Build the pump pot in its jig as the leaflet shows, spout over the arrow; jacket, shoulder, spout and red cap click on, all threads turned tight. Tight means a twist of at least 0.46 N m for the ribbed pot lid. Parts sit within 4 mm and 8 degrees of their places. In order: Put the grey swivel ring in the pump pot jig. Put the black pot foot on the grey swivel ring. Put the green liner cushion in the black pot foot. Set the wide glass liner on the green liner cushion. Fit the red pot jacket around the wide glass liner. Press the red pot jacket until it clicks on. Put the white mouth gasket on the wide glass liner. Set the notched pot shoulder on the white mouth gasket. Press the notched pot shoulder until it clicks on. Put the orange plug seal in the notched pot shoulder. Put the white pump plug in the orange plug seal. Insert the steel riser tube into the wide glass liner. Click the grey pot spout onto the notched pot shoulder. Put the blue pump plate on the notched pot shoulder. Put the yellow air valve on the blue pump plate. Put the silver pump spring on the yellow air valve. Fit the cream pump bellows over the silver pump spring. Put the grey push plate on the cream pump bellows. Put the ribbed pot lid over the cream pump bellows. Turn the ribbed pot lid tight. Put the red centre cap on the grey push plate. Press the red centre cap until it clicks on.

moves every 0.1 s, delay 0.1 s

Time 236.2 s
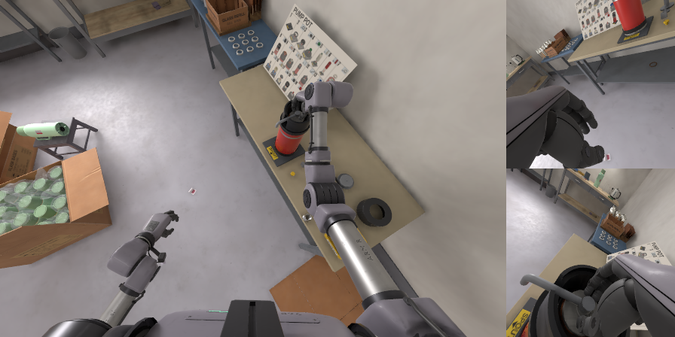C570 R548651368496600498464501593030t515524624i522569625m505569625r489540563l473538556e548621270 L414688256500600500481500402026t515474624i522433625m505432625r489460566l473462560e390615157

R500494500
R500488500
R500480500t500501500
R500475500
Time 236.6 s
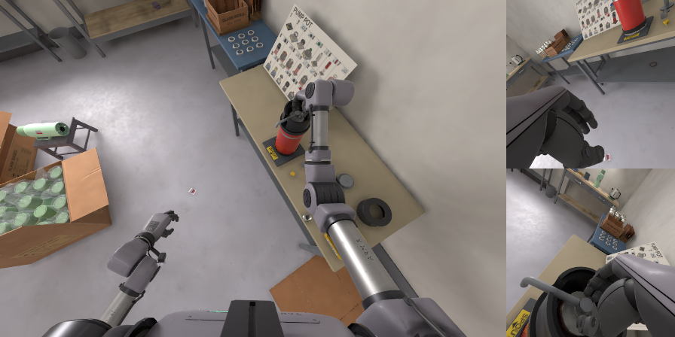C570 R549649368496600498464501593029t515525624i522569625m505569625r489540566l473538559e548621270 L414688256500600500481500402026t515474624i522433625m505432625r489460566l473462560e390615157

R500477501
R500484500
R500492500
R500497500
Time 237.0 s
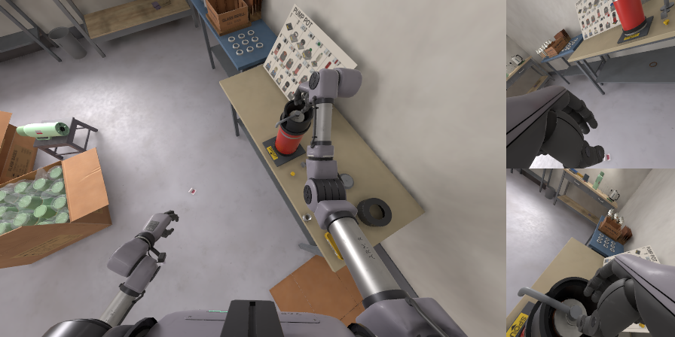C570 R549640368496600498464501593028t515525624i522569625m505569625r489540566l473538559e548618272 L414688256500600500481500402026t515474624i522433625m505432625r489460566l473462560e390615157

hold
hold
R499505500501498498500
R498509500502497496500
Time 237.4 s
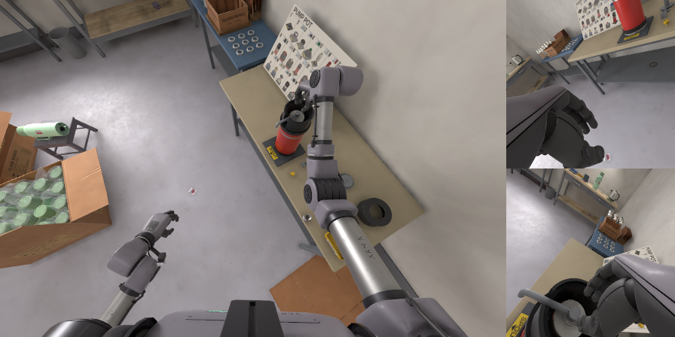C570 R549639368496600498464501593028t515525624i522569625m505569625r489540566l473538559e548618273 L414688256500600500481500402026t515474624i522433625m505432625r489460566l473462560e390615157

R497511499503497495500
R498510499503497495500
R498511500502497495500
R498511500502497495500
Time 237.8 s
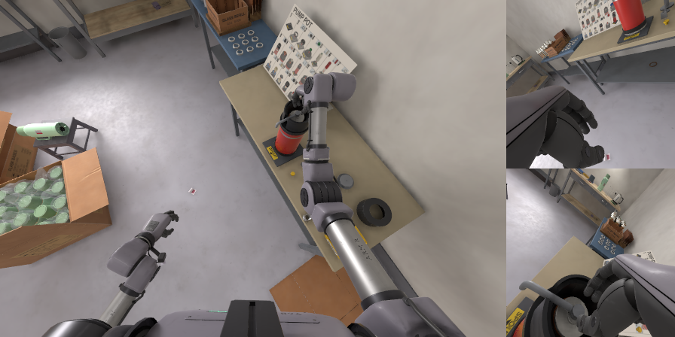C570 R548643368504600502460500592028t515525624i522569625m505569625r489540566l473538559e546620271 L414688256500600500481500402026t515474624i522433625m505432625r489460566l473462560e390615157

R498511500502497496500
R499512500
R499512500501499499500
R500510500
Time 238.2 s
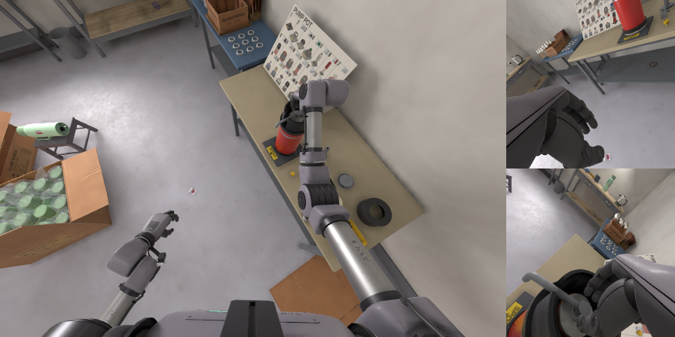C570 R548648368508600504457500590028t515525624i522569625m505569625r489540566l473538559e544622269 L414688256500600500481500402026t515474624i522433625m505432625r489460566l473462560e390615157

R500506499
R500502500
hold
Ri500498500m500498500
Rt500503500i500495500m500495500
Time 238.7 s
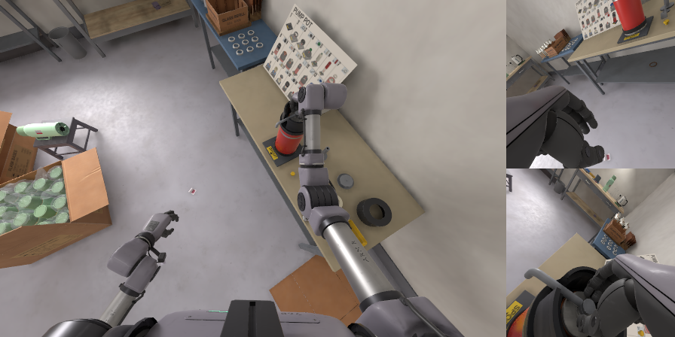C570 R547650368509600504457500590028t515525624i522569625m505569625r489540566l473538559e544623268 L414688256500600500481500402026t515474624i522433625m505432625r489460566l473462560e390615157

Ri500495500m500495500
Rt500503501i499495500m500495500
Rt500503501i499495500m500495500
Rt500504500i499495500m500495500
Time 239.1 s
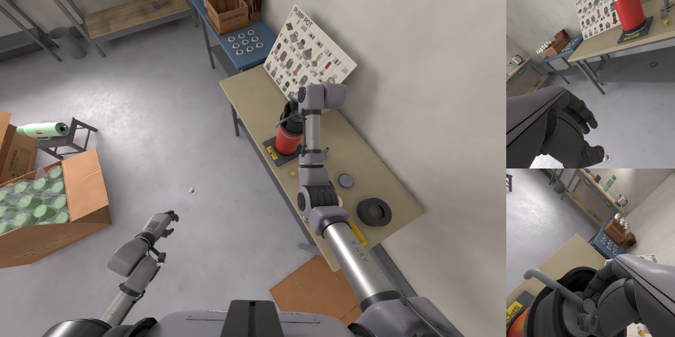C570 R547650368509600504457500590021t515528624i522564625m505563625r489540566l473538559e544623268 L414688256500600500481500402026t515474624i522433625m505432625r489460566l473462560e390615157

Rt500503500i499494500m500495500
Rt500506498i500497499m500498499
Rt501517495i499493497m500493496r500500498l500500499
Rt503528490i499489495m500489494r500500497l500500497
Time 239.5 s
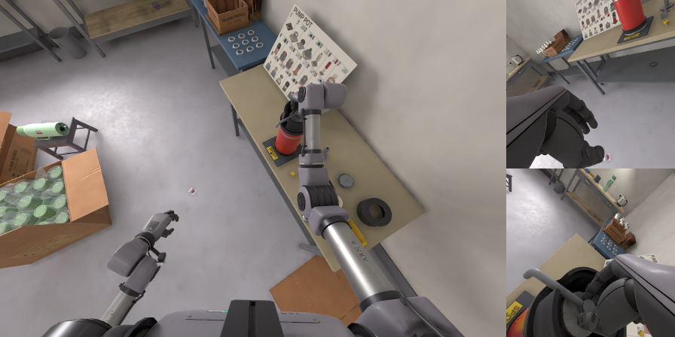C570 R547650368509600505457500590016t515528625i522560626m505560626r489540566l473538559e544623268 L414688256500600500481500402026t515474624i522433625m505432625r489460566l473462560e390615157

Rt503530488i499486494m500487493
Rm500487494r500500497
Ri499486495r500500497l500500498
Rt504528489m500486494l500500498
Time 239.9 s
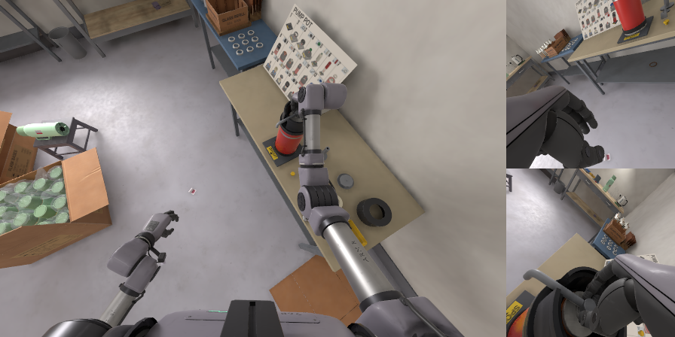C570 R547650368509600504457500590013t515532624i522559625m505560625r489540563l473538556e544623268 L414688256500600500481500402026t515474624i522433625m505432625r489460566l473462560e390615157

Rm500486493r500500497l500500498
Rt504527489l500501498
hold
Rr500501498l500501498
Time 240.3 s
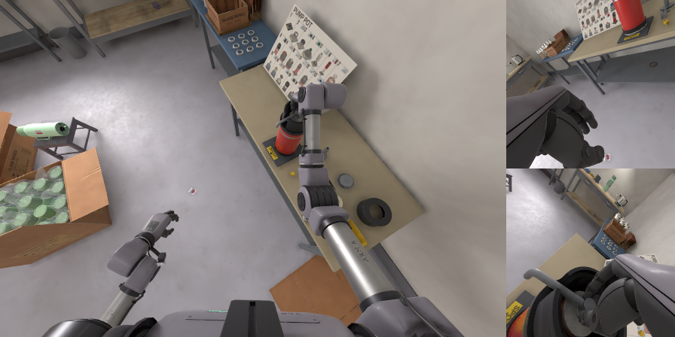C570 R547650368509600504457500590013t515532624i522560625m505560625r489540559l473538554e544623268 L414688256500600500481500402026t515474624i522433625m505432625r489460566l473462560e390615157

hold
R500500500499500501500
R500500500499501502500i499485494r500501498l500501499
R500499500499501502500
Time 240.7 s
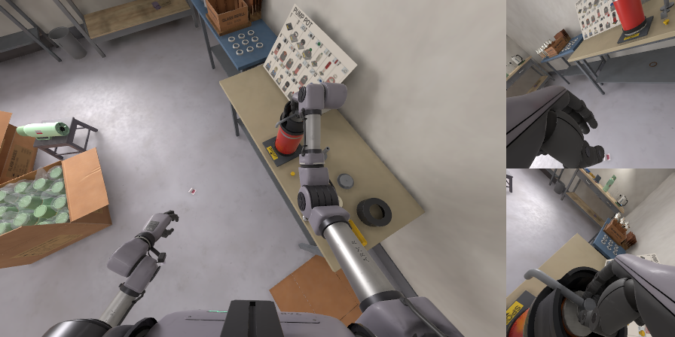C570 R547650368508600504457500590013t515532624i522560625m505560625r488541557l473539552e544622269 L414688256500600500481500402026t515474624i522433625m505432625r489460566l473462560e390615157

R500499499499501502500
hold
R501500500499501502500
R501500500499501502500
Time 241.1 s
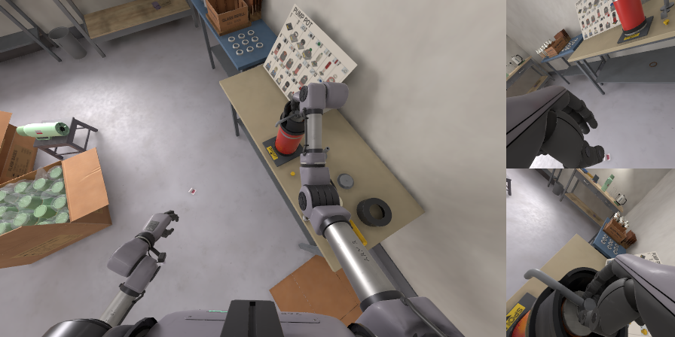C570 R547650367505600503458500591013t515532624i522559625m505560625r488542556l472540551e545622269 L414688256500600500481500402026t515474624i522433625m505432625r489460566l473462560e390615157

R501500500499501502500
R500500499499501502500
R500500499499501502500
R500499499499501502500
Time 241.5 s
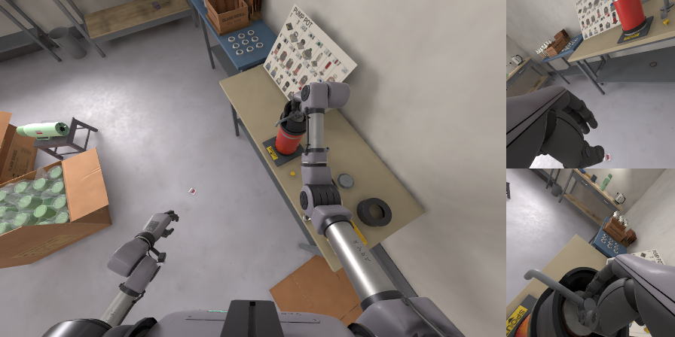C570 R547650367502600501459500591013t515532624i522559625m505560625r488542556l472540551e546622269 L414688256500600500481500402026t515474624i522433625m505432625r489460566l473462560e390615157

R500500500499501502500
R501501501
R502502501t502521493i499489496m500490495r500501500
Rt501507498i500496499m500496499
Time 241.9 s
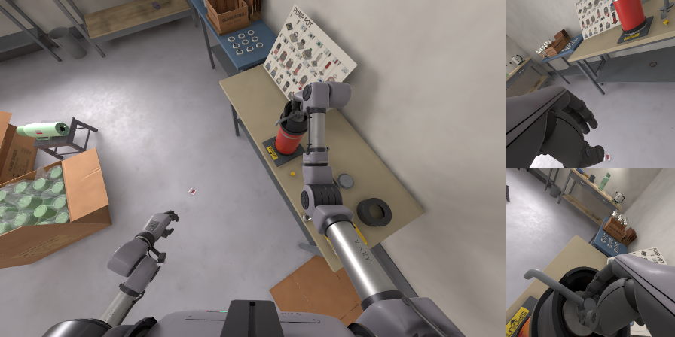C570 R548651367500600500460500592013t515532624i522559625m505560625r488542556l472540551e547622269 L414688256500600500481500402026t515474624i522433625m505432625r489460566l473462560e390615157

Rt500499500i500501500m500501500r500499500
Rr500499500
Ri500501500m500501500
Rt500500499i500501500m500501500
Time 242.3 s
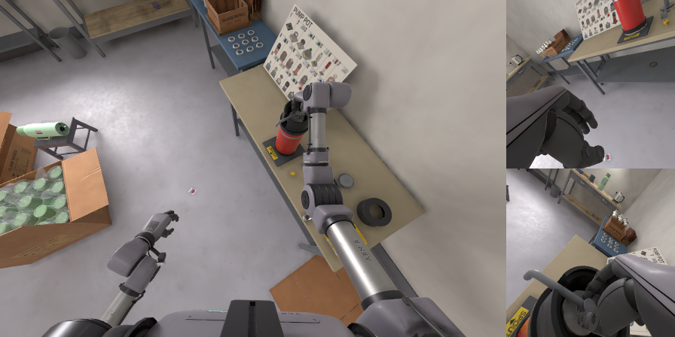C570 R548651367500600500460500592017t515529624i522561626m505561625r488542556l472540551e547622269 L414688256500600500481500402026t515474624i522433625m505432625r489460566l473462560e390615157

Rt500498500i500503500m500503500
R500500500t500494500i501508500m500507500r500499503l500499502
Rm500507499r500499505l500499504
Rt500497500i500504500m500504500r500499508l500499505
